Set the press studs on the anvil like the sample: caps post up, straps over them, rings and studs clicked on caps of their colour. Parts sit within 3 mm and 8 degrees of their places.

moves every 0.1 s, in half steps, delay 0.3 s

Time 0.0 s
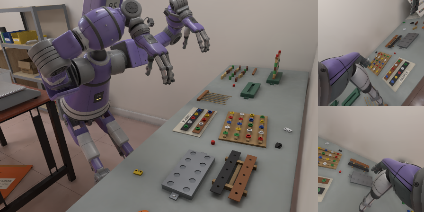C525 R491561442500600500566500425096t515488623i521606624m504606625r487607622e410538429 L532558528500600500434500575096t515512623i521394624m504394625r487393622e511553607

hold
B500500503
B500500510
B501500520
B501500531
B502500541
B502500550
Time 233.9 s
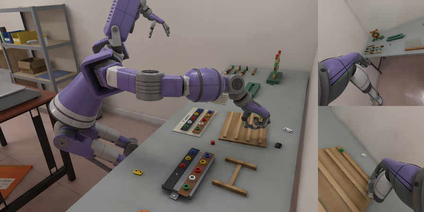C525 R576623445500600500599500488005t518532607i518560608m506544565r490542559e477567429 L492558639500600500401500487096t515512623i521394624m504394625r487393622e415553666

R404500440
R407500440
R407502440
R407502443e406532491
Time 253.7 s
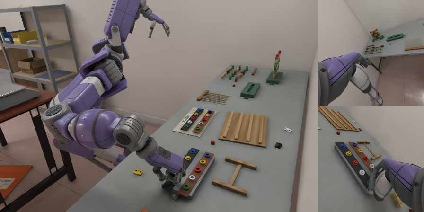C525 R496629390500600500599500488000t517540605i521550607m507544564r490543557e407589425 L492558639500600500401500487096t515512623i521394624m504394625r487393622e415553666

hold
R505500507
R508498515
R518496528t501505498i500496498m500501498r499501498
R523496538t500501499i499500499m500500499r500500499
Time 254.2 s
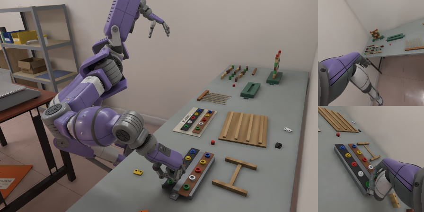C525 R496627390500600500599500488000t517540606i521550607m507545563r490544556e408588424 L492558639500600500401500487096t515512623i521394624m504394625r487393622e415553666

R523502538m500499502r500499501
R518508528m500499504r500498504e506508499
R510514516m500499505r500498504e504512501
R503520505t501501499r500499503e502508501
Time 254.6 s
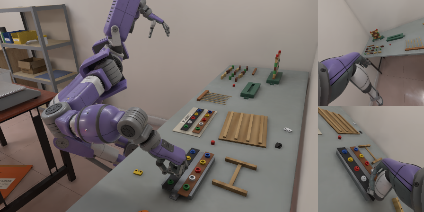C525 R499626395500600500599500488000t517540606i520550607m507546562r490544555e408588424 L492558639500600500401500487096t515512623i521394624m504394625r487393622e415553666

R502528501
R500532500r500500501
R498538499t501505499i501496499m500500501
R497544500t502509498i501493498m500500499r500500499
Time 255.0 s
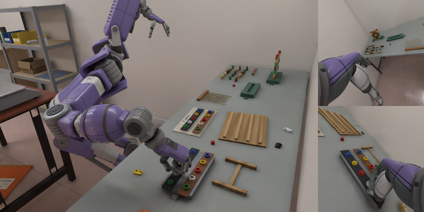C525 R502629398500600500599500488000t517540605i519551607m507544567r490542559e408589424 L492558639500600500401500487096t515512623i521394624m504394625r487393622e415553666

R497544500t502510498i501493498m500501498r500501498
R497540500m500500497r500501497
R496524499i500493499m500500497
R497506497m500500498r500500498
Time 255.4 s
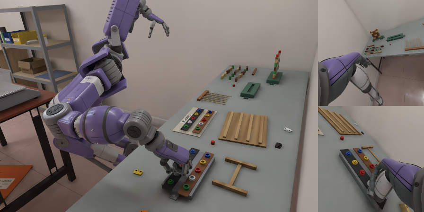C525 R502630398502600500599498488000t517539603i521550604m507544567r490542559e408589424 L491558640500600500401500487096t515512623i521394624m504394625r487393622e415553666

R497490497
R498480499i501492497m500501499e500500500
R500480500t502508497i500493497r500501499
Rt502509496i501492496
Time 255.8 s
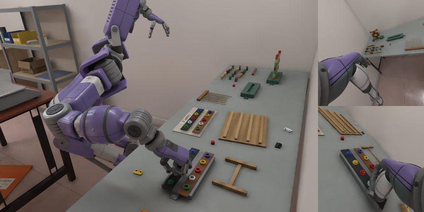C525 R502629399500600500599500488000t516540605i520550606m507544564r490543556e408588424 L492558639500600500401500487096t515512623i521394624m504394625r487393622e415553666

Rt502509495i501492495
Rt502508496i499494496
Rr500499501
Ri501493495m500500501
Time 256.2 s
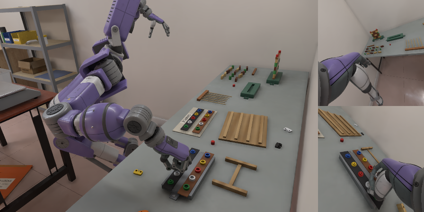C525 R502627398500600500599500488000t517541606i522549607m507545563r490543555e409588424 L492558639500600500401500487096t515512623i521394624m504394625r487393622e415553666

Rm499500500
Rt502503498i500498498m500501498r500501498
R500500503t501500499i499500499m500499500r500501500
R504500508m500499503r500499502
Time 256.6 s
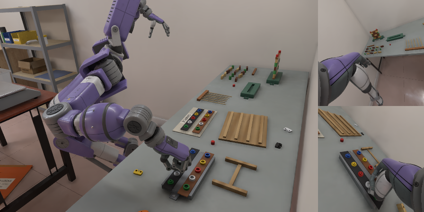C525 R502627398500600500599500488000t516541606i521550607m507545563r490543556e409588424 L492558639500600500401500487096t515512623i521394624m504394625r487393622e415553666

R510498516m500498505r500498504
R520496529i500499499
R523498538m500500502r500499502
R522504536m500500501
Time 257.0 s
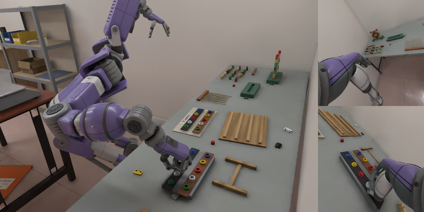C525 R502627399500600500599500488000t517540606i520551607m506544564r490543557e409588424 L492558639500600500401500487096t515512623i521394624m504394625r487393622e415553666

R517510527m500500501r500500501
R510514513
R502520504r500500501e502508501
R500528500e497512503
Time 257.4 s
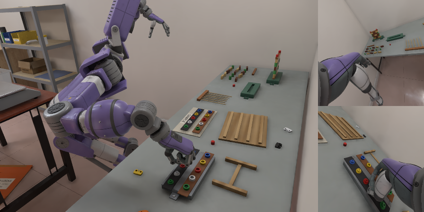C525 R507627406500600500599500488000t517540606i520551607m506544567r490541559e411587423 L492558639500600500401500487096t515512623i521394624m504394625r487393622e415553666

R500532500t501502499
R498540499t502506498i501495498
R498544499t502510497i501492497m500500499r500501498
Rm500500497
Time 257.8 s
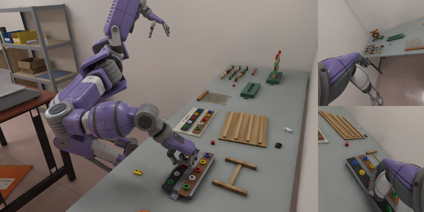C525 R507630407501600500599499488000t516539604i520551606m506544568r490541560e411588423 L492558639500600500401500487096t515512623i521394624m504394625r487393622e415553666

R496536499r500501497
R497520497m500500497
R497502497m500501498r500501498
R497488497e500500500
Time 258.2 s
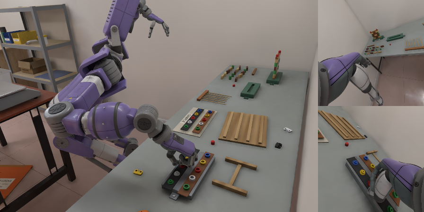C525 R508630408502600500599498488000t516539602i520550604m507544567r490542559e411588423 L491558640500600500401500487096t515512623i521394624m504394625r487393622e415553666

R497478497t503510497m500501499r500501499e500500500
R498480499i501492496e500500500
Ri502492495
Rt503509495
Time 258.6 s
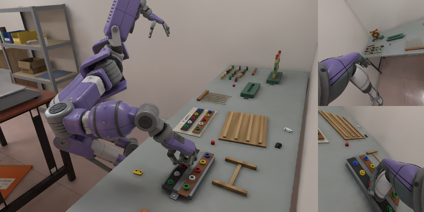C525 R507629407500600500599500488000t515541605i519550607m507545563r490543556e411587423 L492558639500600500401500487096t515512623i521394624m504394625r487393622e415553666

hold
R502500501
R506498508
R511498517t503506497i501494497m500501498r500501498
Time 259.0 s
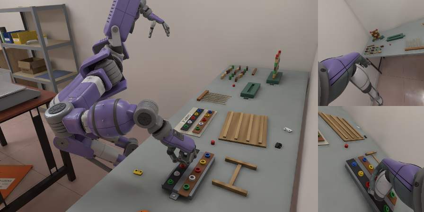C525 R507627407500600500599500488000t515541606i519550607m507545563r490543556e411587423 L492558639500600500401500487096t515512623i521394624m504394625r487393622e415553666

R518498528t502501499i500499499r500500498
R523498538m500499501r500499501
R522502536t502501499m500498504r500498503
R517510527i501499499m500499505r500498504
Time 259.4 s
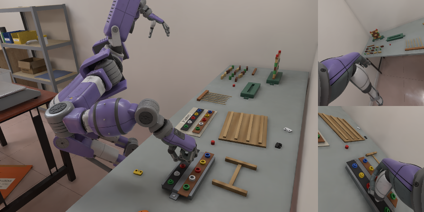C525 R509626410500600500599500488000t515541606i519550608m507546562r490544555e412586422 L492558639500600500401500487096t515512623i521394624m504394625r487393622e415553666

R507516514m500500504r500499503
R503520505r500499502e502508501
R500528500m500500502r500500502e497512503
R500532500t501502499
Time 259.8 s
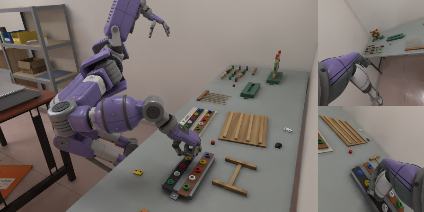C525 R513627416500600500599500488000t516540606i520551607m507544566r490542558e415585421 L492558639500600500401500487096t515512623i521394624m504394625r487393622e415553666

R497540497t502505498i501495498
R497544497t502509497i501492497m500500498r500500499
R496544499m500500497r500501497
R497538497
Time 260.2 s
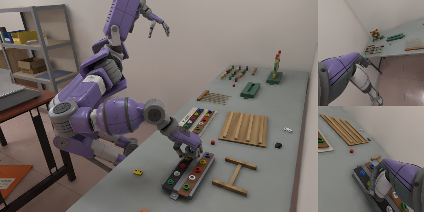C525 R513630417501600500599499488000t516540604i520551605m507544568r490542560e415586421 L492558640500600500401500487096t515512623i521394624m504394625r487393622e415553667

R495520496m500500497r500501497
R495502496m500501498
R495488496m500501498
R497478497t504510497e500500500
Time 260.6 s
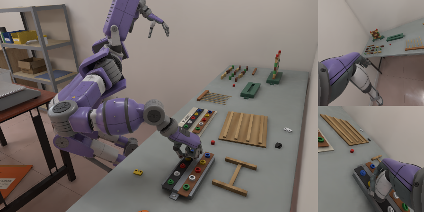C525 R513630417501600500599499488000t515540603i520550604m507544565r490543558e415586421 L492558640500600500401500487096t515512623i521394624m504394625r487393622e415553667

R498480499i502492496e500502500
Ri502492495e500502500
Rt504509495
hold
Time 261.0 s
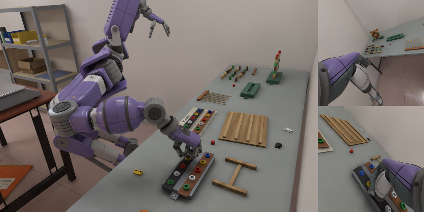C525 R513627416500600500599500488000t515541606i519550607m507545563r490543556e415586421 L492558639500600500401500487096t515512623i521394624m504394625r487393622e415553666

hold
R505500507
R508498515t503507496i501494496m500500499r500501498
R518498528t503502499i501499499m500501498
R523498538t503501499m500500501r500500501
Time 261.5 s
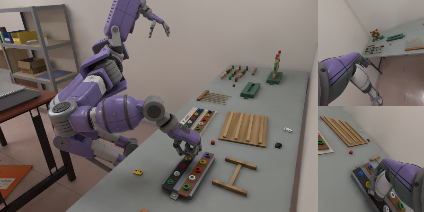C525 R513627417500600500599500488000t515541606i519550607m507545563r490543556e415586421 L492558639500600500401500487096t515512623i521394624m504394625r487393622e415553666

R523502538i501500499m500499503r500499503
R517508530m500498505r500498504
R508514515t501501499i500499499r500499503e508504499
R503518505m500499503r500499502
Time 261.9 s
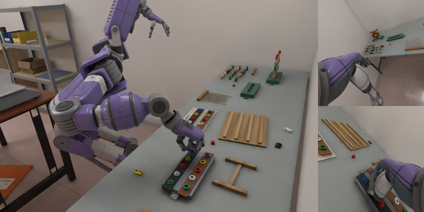C525 R517626423500600500599500488000t516540606i520551607m507545563r490543556e419584420 L492558639500600500401500487096t515512623i521394624m504394625r487393622e415553666

R500526500r500500502
R500534500
R498538499t501503499i500498499r500500501
R497544500t502507498i501494498
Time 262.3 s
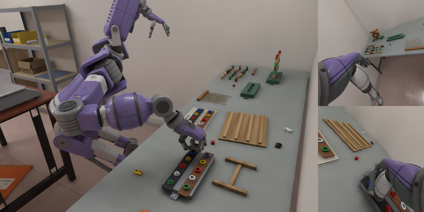C525 R518629425500600500599500488000t516540605i520551606m507544567r490542560e420584420 L492558639500600500401500487096t515512623i521394624m504394625r487393622e415553666

R496544499t503509498i501492498m500501498r500500498
R496540499m500500497
R497522497m500500497r500501497
R497504495t504510499m500500497e497504500
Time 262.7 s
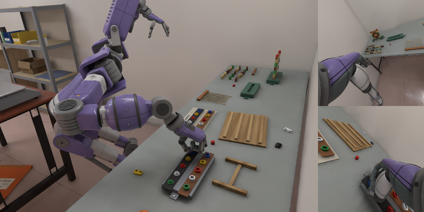C525 R519630426502600500599498488000t516540602i522550603m507544567r490542560e420584420 L491558640500600500401500487096t515512623i521394624m504394625r487393622e415553666

R497490495t504510499m500501498r500501498e499508502
R497478497i501493497
R498480499t504510496
R499490502r500500499
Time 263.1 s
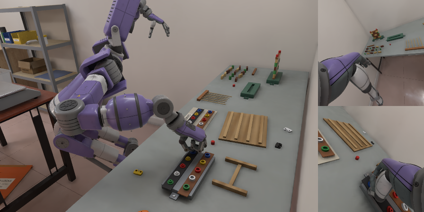C525 R519629425500600500599500488000t514540605i520550607m507544564r490543557e420585420 L492558639500600500401500487096t515512623i521394624m504394625r487393622e415553666

R500498500i501492495
hold
hold
Ri502492495
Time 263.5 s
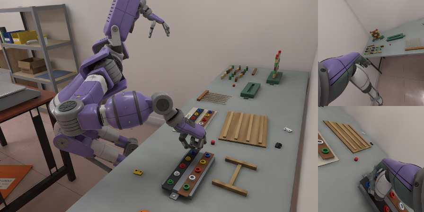C525 R518627425500600500599500488000t515542606i521550607m507545563r490543556e420584420 L492558639500600500401500487096t515512623i521394624m504394625r487393622e415553666

Rt504507496i501493496m500501499
Rt504502498i501498498m500501498r500501498
R503500497t503500499i500500499m500500501r500500501
R511498493m500499504r500499503
R526498485r500498505
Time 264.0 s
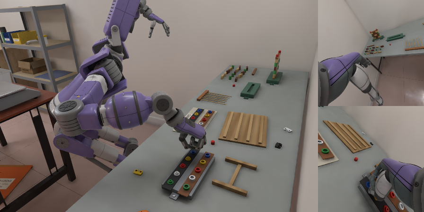C525 R518627425500600500599500488000t515541606i521550607m507545563r490543556e420584420 L492558639500600500401500487096t515512623i521394624m504394625r487393622e415553666

R542496475m500499504
R548498470
R544504472r500500501
R532512480
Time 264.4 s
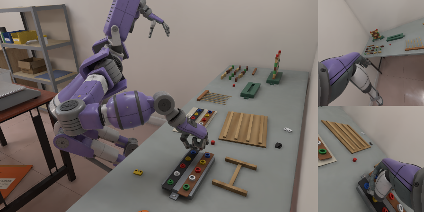C525 R521626424500600500599500488000t516540606i520551607m507544565r490542558e422583419 L492558639500600500401500487096t515512623i521394624m504394625r487393622e415553666

R516518490
R504522498
R497528500
R497532500t501502499i500498499m500500501r500500501e499510502
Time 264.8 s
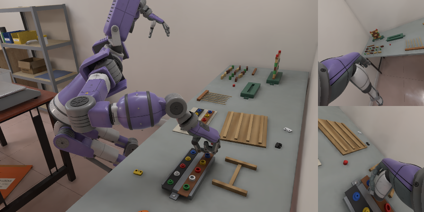C525 R529627418499600500599501488000t516540606i520551607m507544568r490541560e431580418 L492558639500600500401500487096t515512623i521394624m504394625r487393622e415553666

R496540499t502506498i501495498m499500500r500499500e497506500
R496544499t502509497i501493498m500500498r500500498e500502500
Ri501493498m500500497e497502500
R496534499m500500497r500501497
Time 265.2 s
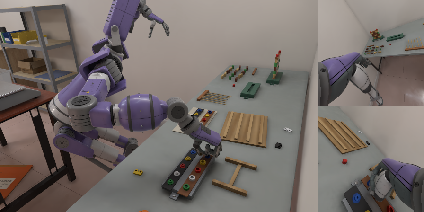C525 R530630418502600500599498488000t516540604i520550605m507544568r490541561e431581418 L492558640500600500401500487096t515512623i521394624m504394625r487393622e415553666

R495516496t503510498i501492498m500500497
R494500498m500501498r500501498
R495484496t502498503i500502503m500500507r500499506
R496478499t501503502i499500502m500499511r500498509
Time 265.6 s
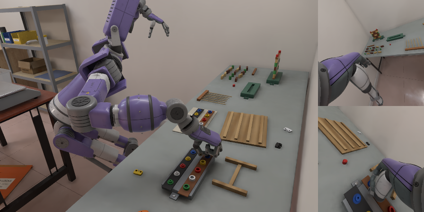C525 R530630418502600500599498488000t516540603i520550604m507544565r490542558e431581418 L492558640500600500401500487096t515512623i521394624m504394625r487393622e415553666

Rt501502499i499498499m500499509
Rt502506496i501494496m500500501r500500501
R500498500t503509494i502490494m500500497r500500497
hold
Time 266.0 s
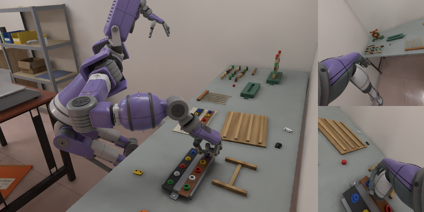C525 R530627418500600500599500488000t517540606i520552608m506543570r490541562e431580418 L492558639500600500401500487096t515512623i521394624m504394625r487393622e415553666

R500498497t502509495m500500497r500500497
R495500491t502508496i501493496m500500497r500500497
R488498480t501503499i500498499m500500497
R480496468t501501499i500500499m500500497r500501497
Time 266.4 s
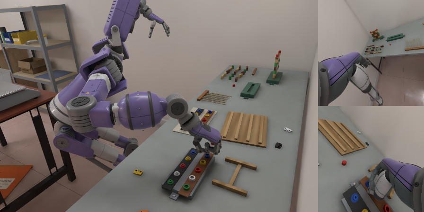C525 R530627418500600500599500488000t516541606i520550607m507543570r490540562e431580418 L492558639500600500401500487096t515512623i521394624m504394625r487393622e415553666

R477498462m500501498r500501499
R477506465m500501499r500501500e482512503
R484512476m500500501e487510503
R492516488t501501499r500500501e493508502
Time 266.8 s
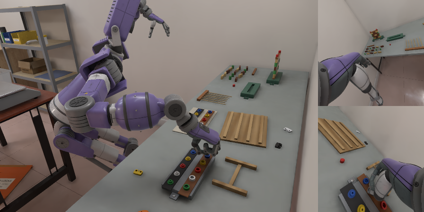C525 R527626414500600500599500488000t516540606i519551608m507543567r490541559e429581418 L492558639500600500401500487096t515512623i521394624m504394625r487393622e415553666

R500520497r500500501
R500530500m500500501
R500534500r500500501
R497540500t501504499i501497499
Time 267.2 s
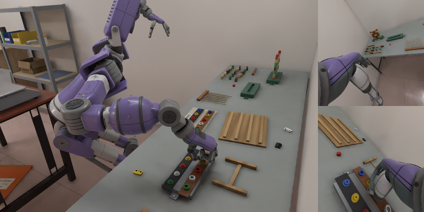C525 R524628409500600500599500488000t517540606i519551607m507544567r490541559e426583418 L492558639500600500401500487096t515512623i521394624m504394625r487393622e415553666

R497544500t502508497i501494498m500501499r500500499
R496544499t502509497i501493498m500501498r500501498
R494534501t502509498m500500497r500501497
R494516501m500500497
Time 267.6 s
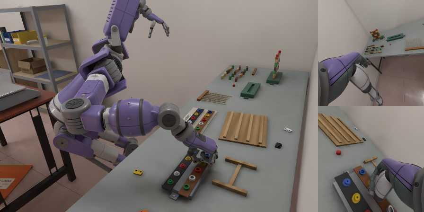C525 R525630409502600500599498488000t517540603i520551604m507544568r490541560e426582418 L492558640500600500401500487096t515512623i521394624m504394625r487393622e415553666

R496500499t502510499i501492499r500501498
R496484499m500501498e500502500
R498478499e500502500
R500482500t502510495i501492495r500500499e500500500
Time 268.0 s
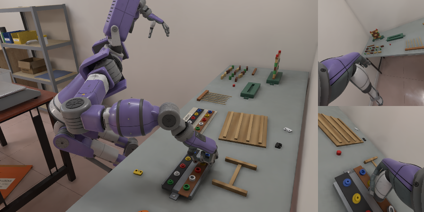C525 R525630409501600500599499488000t516540604i520551605m507544564r490542557e426582418 L492558640500600500401500487096t515512623i521394624m504394625r487393622e415553666

hold
hold
hold
R497500495
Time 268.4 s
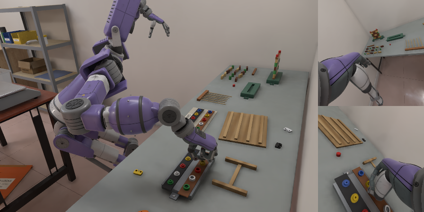C525 R524627409500600500599500488000t516541606i520550607m507545563r490543556e426582418 L492558639500600500401500487096t515512623i521394624m504394625r487393622e415553666

R492498485
R482496472t502504497i500496497m500501498r500501498
R477496462t501500499i499499499m500500499r500500499
R477502462i499500499m500499502r500499502
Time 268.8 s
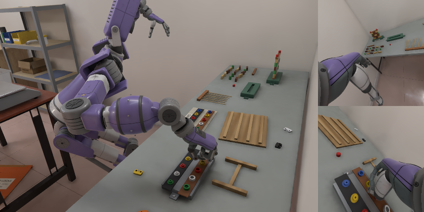C525 R524627408500600500599500488000t516541606i521550607m507545563r490543556e426582418 L492558639500600500401500487096t515512623i521394624m504394625r487393622e415553666

R483510470m500499504r500498504
R490516484t501501499m500499504r500499504e496508502
R497520495m500499503r500499503e499508502
R500526500e499508502
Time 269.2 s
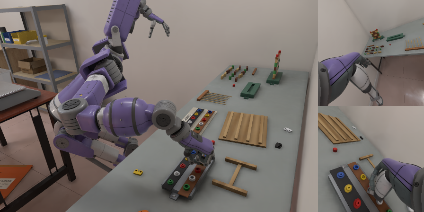C525 R519626402500600500599500488000t517540606i519551607m507545563r490543556e423583419 L492558639500600500401500487096t515512623i521394624m504394625r487393622e415553666

R500532500m500500502
R497538500t501504498i501496499r500500501
R496542499t502508497i501493498m500501499r500501499
R496544499t502509497m500500497r500501498
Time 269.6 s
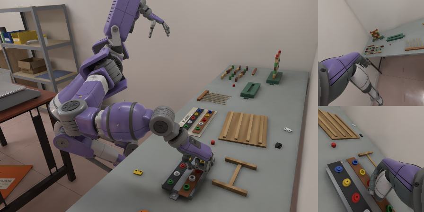C525 R519630400501600500599499488000t517540604i520551606m507543567r490541560e423584419 L492558639500600500401500487096t515512623i521394624m504394625r487393622e415553666

R494540501t502509498i501493499m500500497
R494524501m500500497r500501498
R494506498t502510499i501492499m500501498r500501498
R494490498
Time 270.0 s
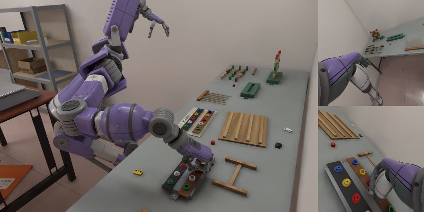C525 R520630400502600500599498488000t517540603i521551604m507544566r490542558e423584419 L492558640500600500401500487096t515512623i521394624m504394625r487393622e415553666

R494478498
R498480499m500500499r500500499
R500490500t503509495i502492495
hold
